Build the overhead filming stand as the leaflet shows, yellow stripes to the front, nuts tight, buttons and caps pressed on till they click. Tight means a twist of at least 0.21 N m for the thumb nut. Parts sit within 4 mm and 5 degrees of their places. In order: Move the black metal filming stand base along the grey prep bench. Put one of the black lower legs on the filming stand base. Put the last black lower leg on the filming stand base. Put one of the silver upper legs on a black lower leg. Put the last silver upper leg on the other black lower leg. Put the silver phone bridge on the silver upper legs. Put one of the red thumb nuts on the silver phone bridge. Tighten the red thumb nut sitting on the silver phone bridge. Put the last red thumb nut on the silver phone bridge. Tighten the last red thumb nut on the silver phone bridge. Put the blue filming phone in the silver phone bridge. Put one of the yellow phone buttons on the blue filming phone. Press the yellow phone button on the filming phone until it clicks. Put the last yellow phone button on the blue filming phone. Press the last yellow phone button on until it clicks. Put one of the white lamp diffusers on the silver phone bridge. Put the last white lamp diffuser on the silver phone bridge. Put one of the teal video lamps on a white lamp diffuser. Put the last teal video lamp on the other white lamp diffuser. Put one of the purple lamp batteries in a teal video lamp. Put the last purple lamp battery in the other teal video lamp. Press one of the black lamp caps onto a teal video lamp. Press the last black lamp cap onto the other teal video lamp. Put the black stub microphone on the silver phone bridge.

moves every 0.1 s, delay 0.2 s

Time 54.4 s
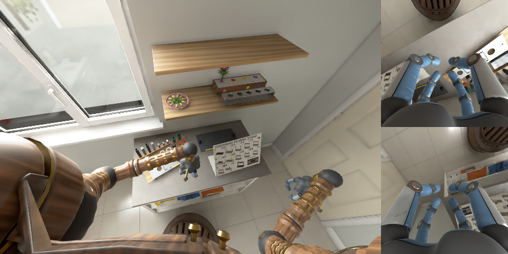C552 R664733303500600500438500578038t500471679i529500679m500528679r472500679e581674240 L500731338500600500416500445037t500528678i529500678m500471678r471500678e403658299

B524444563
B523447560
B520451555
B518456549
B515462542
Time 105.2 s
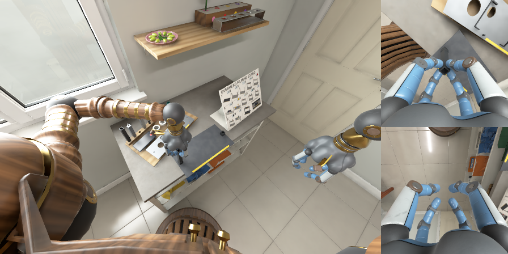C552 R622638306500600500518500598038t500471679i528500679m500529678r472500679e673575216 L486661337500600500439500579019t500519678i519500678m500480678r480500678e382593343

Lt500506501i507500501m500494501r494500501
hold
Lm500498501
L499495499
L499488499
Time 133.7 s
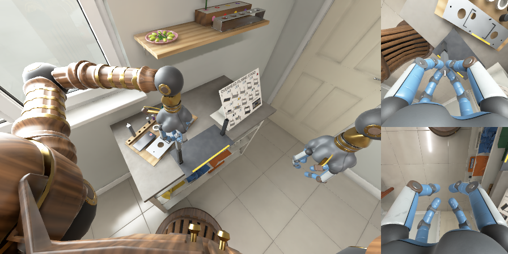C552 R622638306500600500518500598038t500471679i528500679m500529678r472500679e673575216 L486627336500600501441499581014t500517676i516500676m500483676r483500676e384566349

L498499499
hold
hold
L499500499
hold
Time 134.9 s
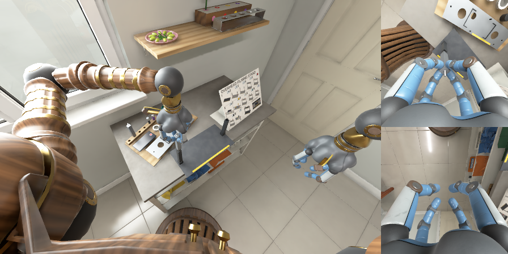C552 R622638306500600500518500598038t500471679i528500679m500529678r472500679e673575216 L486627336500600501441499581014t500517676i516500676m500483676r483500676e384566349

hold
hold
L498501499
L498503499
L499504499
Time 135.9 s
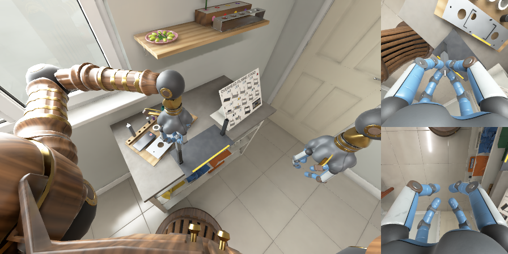C552 R622638306500600500518500598038t500471679i528500679m500529678r472500679e673575216 L486629336499600502441498581014t500517676i516500676m500483676r483500676e384566349

L498505499500499500500
L498505499500497500500
L499504499500496500500
L499504499500496499500
L499505499500497499500
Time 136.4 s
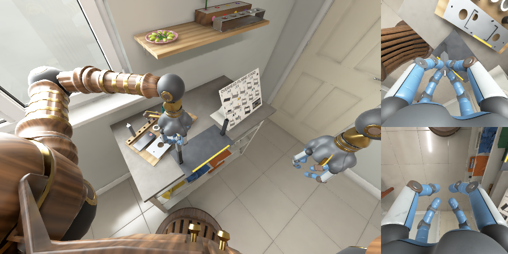C552 R622638306500600500518500598038t500471679i528500679m500529678r472500679e673575216 L486633336498600502438498579014t500517676i516500676m500483676r483500676e384569349

L498505499
L499499499
hold
hold
L498500499
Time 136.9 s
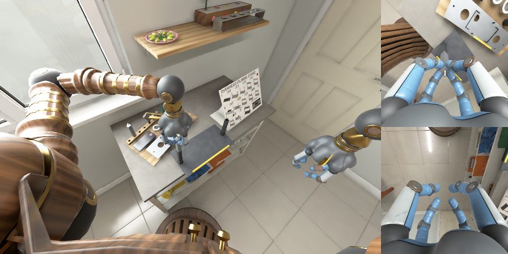C552 R622638306500600500518500598038t500471679i528500679m500529678r472500679e673575216 L486633337499600502436498577014t500517676i516500676m500483676r483500676e384570349

hold
hold
hold
Lt500483489i474500483m500526483r527500482
Lt500494497i490500495m500509495r510500495
Lt500501500i501500500m500499500r499500500
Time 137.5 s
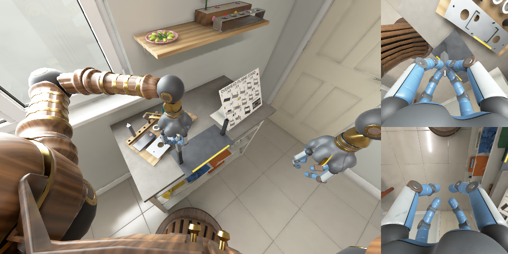C552 R622638306500600500518500598038t500471679i528500679m500529678r472500679e673575216 L486633336499600502436498577014t500517676i516500676m500483676r483500676e384570349

Lt500501500m500499500
Lt500501499i501500499m500499499r499500499
Lt500502499i502500499m500498499r499500499
Lr498500500
hold
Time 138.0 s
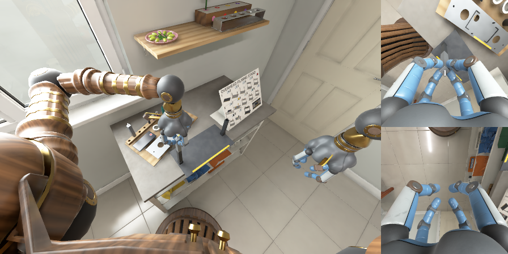C552 R622638306500600500518500598038t500471679i528500679m500529678r472500679e673575216 L486633336499600502436498577020t500520676i519500676m500481676r480500676e384570349

L499499499r499500500
L499491499
L499482499t500501501i502500501m500498501r499500501
L498474499t500503502i504500502m500497502r498500502
L496471500t500504502i505500502m500496502r497500502
L489475503m500496502r497500502
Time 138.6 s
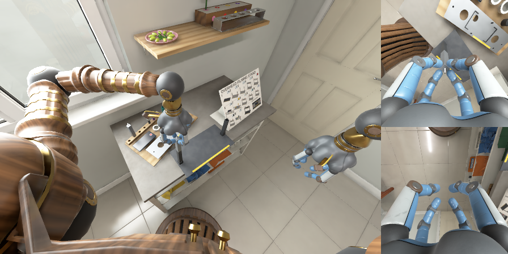C552 R622638306500600500518500598038t500471679i528500679m500529678r472500679e673575216 L486628336499600502436498577024t500522677i521500676m500479676r478500677e384566349

L482483507t500502501r497500501
L471493512500499500500i502500501e471497479
L461501517500498500500t500501501
L457507520500497500500
L457511522500495500500
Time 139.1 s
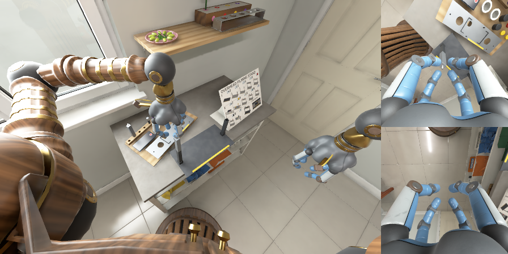C552 R621637306500600500518500598038t500471679i528500679m500529678r472500679e673575216 L476619341499600502436498577032t500526679i526500678m500474678r474500679e371563340

L457515523500495501500e467514466
L457517523500495501500e471512466
L457519524500494501500e474512467
L457520524501493500500e477513467
L457520524501494500500
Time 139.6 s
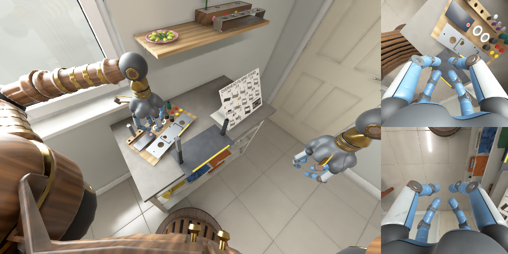C552 R622637306500600500518500598038t500471679i528500679m500529678r472500679e674575216 L456625352500600501430499572032t500526679i526500679m500474678r474500679e357570324

L457520524501494501500
L457521525500494501500
L457521525500494500500e490508479
L458521524501495500500
L458520524501496501500
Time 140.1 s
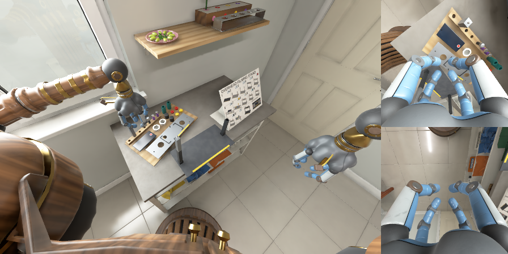C552 R622637306500600500518500598038t500471679i528500679m500529678r472500679e674575216 L432637366500600500422500563032t500526679i526500679m500474678r474500679e347577308

L459520524
L462519522501499501500
L475517515
L488513507e500503499
L496508502
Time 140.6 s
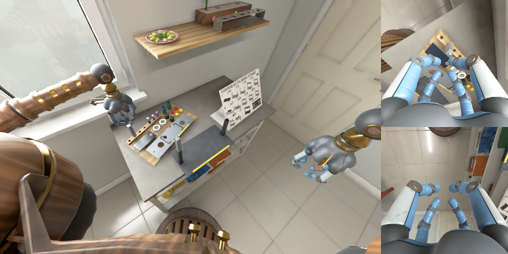C552 R622638306500600500518500598038t500471679i528500679m500529678r472500679e674575216 L408649380500600499418501558032t500526679i526500679m500474678r474500679e344583298

L499504500
hold
L500500499
hold
hold
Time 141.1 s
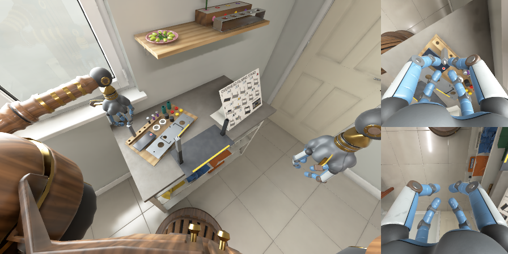C552 R622637306500600500518500598038t500471679i528500679m500529678r472500679e674575216 L406653381500600500419500558032t500526679i526500679m500474678r474500679e343583298

hold
hold
L501499499
L502499499
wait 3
L500504499
L500510499
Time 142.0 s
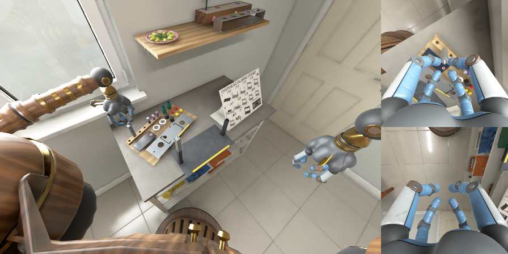C552 R622637306500600500518500598038t500471679i528500679m500529678r472500679e674575216 L407653381500600500419500558032t500526679i526500679m500474678r474500679e344583298

L500515498
L499518498500501500500
L499518499
L500515499
L500511499
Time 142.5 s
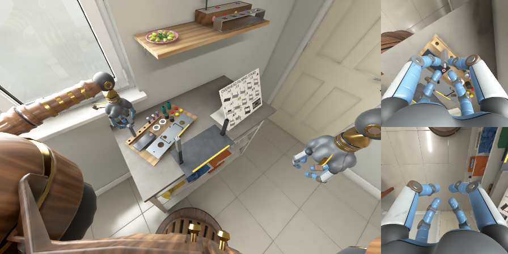C552 R622637306500600500518500598038t500471679i528500679m500529678r472500679e674575216 L407660381500600500419500559032t500526679i526500679m500474678r474500679e344588298

L500507499
L500503499
hold
hold
Lt500494500i495500500m500505500r506500500
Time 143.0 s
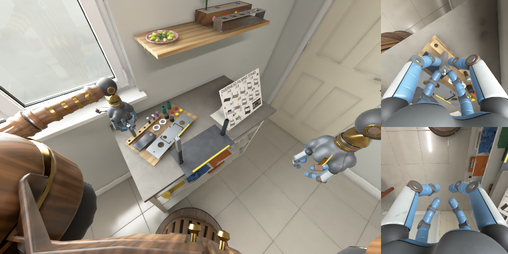C552 R622637306500600500518500598038t500471679i528500679m500529678r472500679e674575216 L407665381500600500419500559032t500526679i526500679m500474678r474500679e345590298

Li490500500m500510500r510500500
Lt500494500i495500500m500505500r505500500
Lt500494500i494500500m500505500r506500500
Lt500495497i494500496m500506496r507500496
Lt500488492i482500489m500518489r519500489
Lt500483488i473500482m500527482r527500482
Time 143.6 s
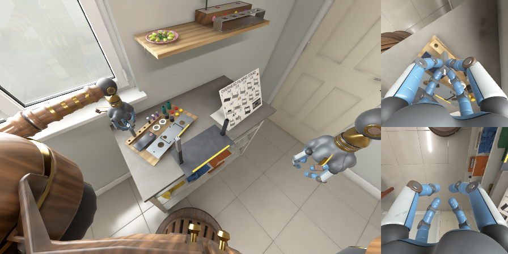C552 R622637306500600500518500598038t500471679i528500679m500529678r472500679e674575216 L407665381500600500419500559019t500519680i519500680m500481679r481500680e345590298

Lt500484490i475500484m500525484r525500484
L500498499t500481488i471500481m500529481r529500480
L500494499t500479487i469500479m500531479r531500478
L500490499
L500487499e499491503
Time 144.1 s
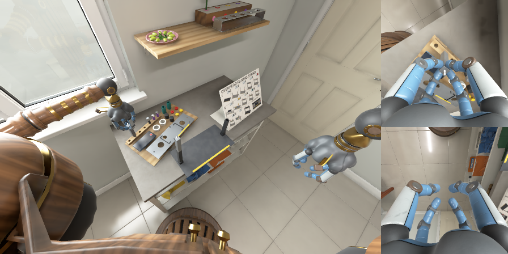C552 R622637306500600500518500598038t500471679i528500679m500529678r472500679e674575216 L407665381500600500419500559015t500517677i517500678m500483677r483500678e345590297

L500485499e498490502
L500485499e499492502
L500488499e500494503
hold
hold
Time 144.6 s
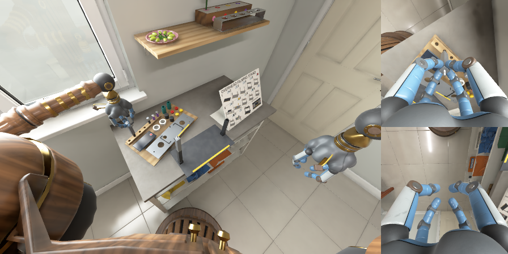C552 R622637306500600500518500598038t500471679i528500679m500529678r472500679e674575216 L407658381500600500419500559015t500517677i517500678m500483677r483500678e344586298

hold
L508497499
L518494499
L530491500
L539488501500501500500
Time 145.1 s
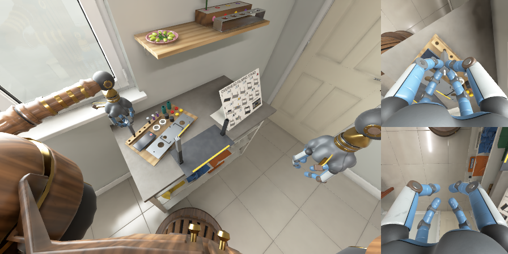C552 R622637306500600500518500598038t500471679i528500679m500529678r472500679e674575216 L409656381500600500419500559015t500517677i517500678m500483677r483500678e345585300

L547486501500502500500e517494534
L551485501500503500500e520493537
L554484501500503500500e523496538
L553484501500503499500e527495539
L553484502500504499500
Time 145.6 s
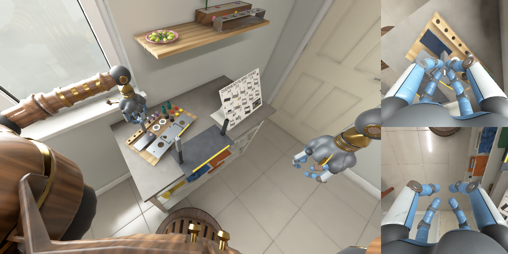C552 R622637306500600500518500598038t500471679i528500679m500529678r472500679e674575216 L430650382499600500421499561015t500517677i517500678m500483677r483500678e352583314

L553484502500505499500
L553485501500505500500
L553485501500504500500e537490537
L553484501500504499500t500480487i469499479r531499478
L553484501500505499500
